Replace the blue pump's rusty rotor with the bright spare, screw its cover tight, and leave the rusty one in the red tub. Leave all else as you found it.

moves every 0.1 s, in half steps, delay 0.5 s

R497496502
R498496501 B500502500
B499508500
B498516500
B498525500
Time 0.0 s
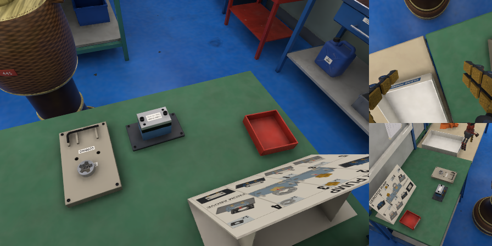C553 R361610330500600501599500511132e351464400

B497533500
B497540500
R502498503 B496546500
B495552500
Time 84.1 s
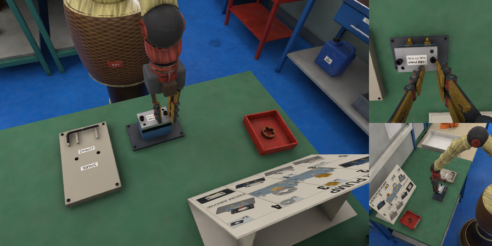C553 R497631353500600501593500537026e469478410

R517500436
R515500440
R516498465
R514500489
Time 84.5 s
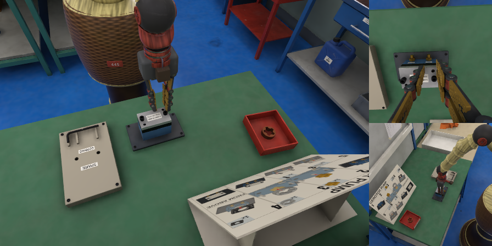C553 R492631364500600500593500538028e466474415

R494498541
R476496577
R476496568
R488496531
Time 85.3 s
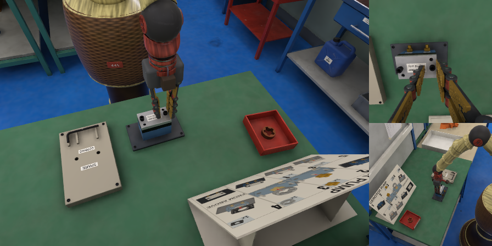C553 R494631363500600500593500537026e467474416

hold
R498494504
hold
hold
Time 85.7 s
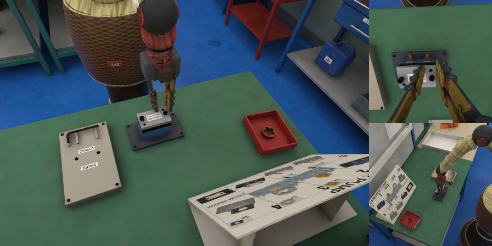C553 R494631364500600500593500537026e467474415

hold
R498490501
R497484502
R487478498
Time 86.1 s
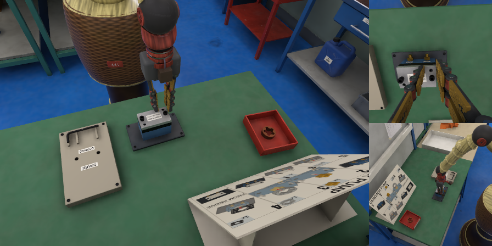C553 R494631364500600500593500537026e467474416

R473476493
R453480484
R437490480
R433500477
R439504481
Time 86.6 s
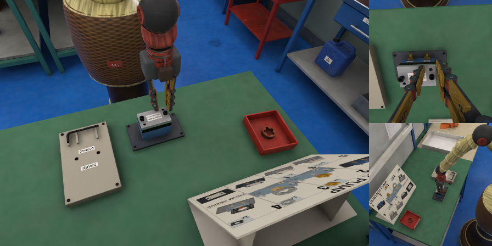C553 R494630364500600500593500537026e467473416

R460512487
R479518496
R494516501
R498510501
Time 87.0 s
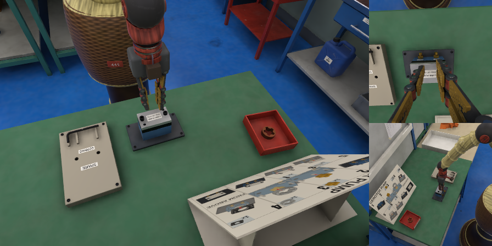C553 R484626360500600500593500537026e460471416

hold
R497498502
hold
hold
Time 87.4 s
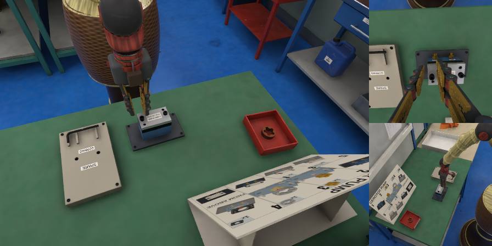C553 R477630358500600501593499537026e458474413

hold
hold
R498498501
hold
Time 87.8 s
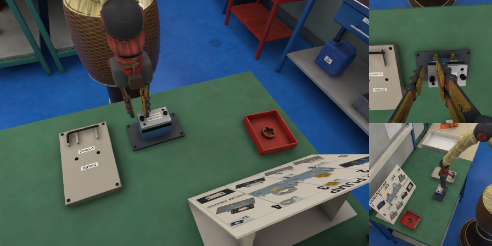C553 R477631357500600500593500537026e458474412

R498498501
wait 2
R489496497
R482496490
R492496475
R505498457
R512498442
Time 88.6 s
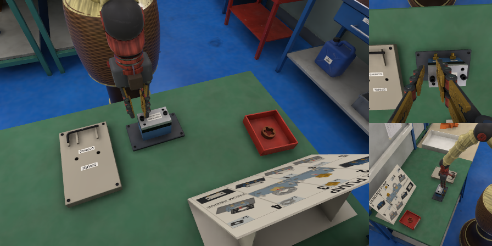C553 R477631357500600500593500537026e458474412

R513498443
R514496466
R511496496
R494496544
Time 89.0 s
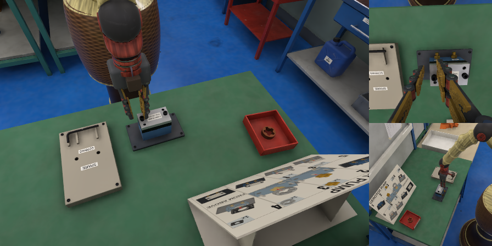C553 R477631354500600501592499538028e458476409

R474496577
R467496562
R472496519
R491498477
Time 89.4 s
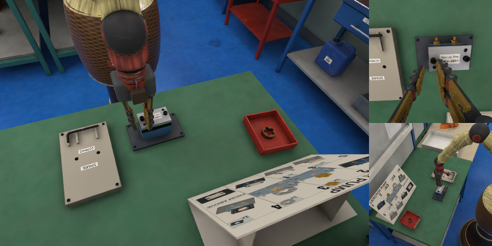C553 R480631346500600501593499537026e459478406

R505500455
R514500438
R513498443
R514496466
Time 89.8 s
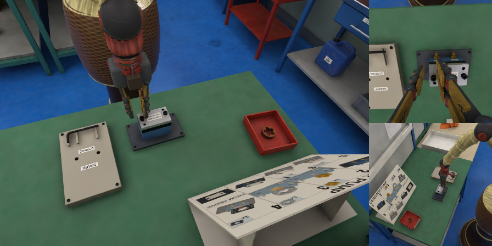C553 R476631357500600500593500537027e457474412

R512496493
R493496539
R474496574
R467496562
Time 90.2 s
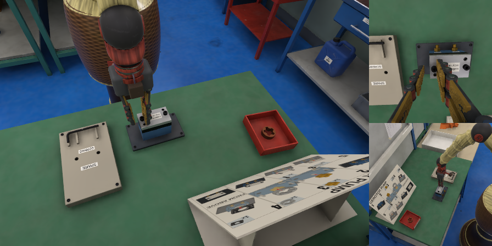C553 R478631350501600502592499538028e458477408

R473496521
R491498477
R505500455
R513498436
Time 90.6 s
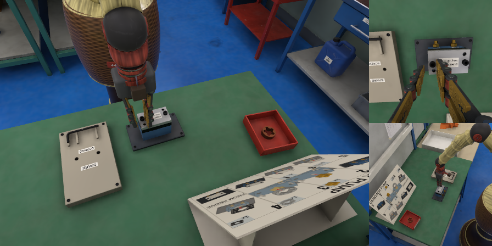C553 R478631354500600500593500537026e459475411

R513498441
R514496466
R513496494
R494496541
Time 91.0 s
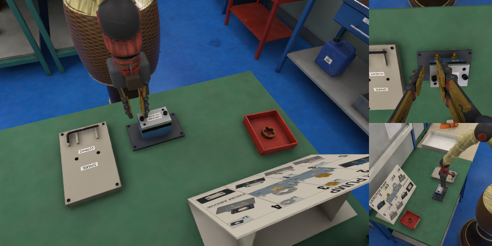C553 R476631356501600501592499538028e457475411

R474496574
R467496562
R472496519
R492498475
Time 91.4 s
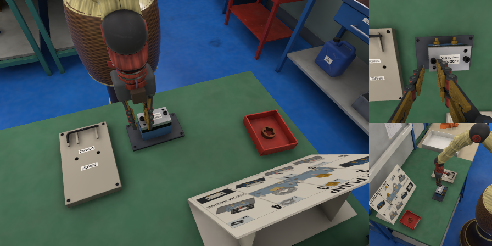C553 R480631347500600501593499537026e460478407

R506500452
R515498435
R513498441
R514496466
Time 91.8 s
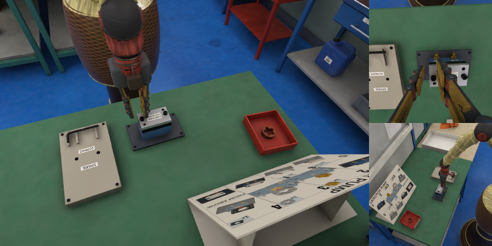C553 R475631357500600500593500538027e457474412

R512496493
R493496542
R474496574
R467496562
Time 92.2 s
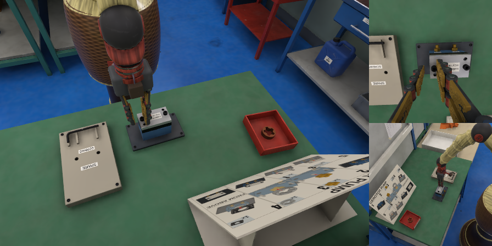C553 R478631350501600502592498538028e458477408

R474496518
R492498475
R507500454
R516500437
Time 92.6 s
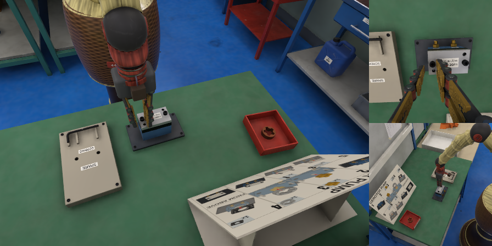C553 R478631354500600500593500537026e459475411

R513502441
R516500465
R514500492
R495498538
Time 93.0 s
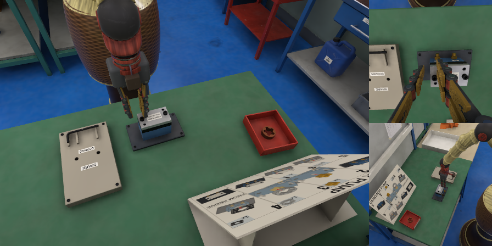C553 R476631356501600501592499538028e457475411

R474496577
R466496565
R472496519
R492498475
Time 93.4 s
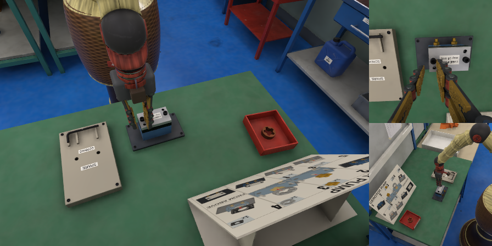C553 R480631347500600502593499537026e460478406

R507500454
R516500434
R523500421
R522500447
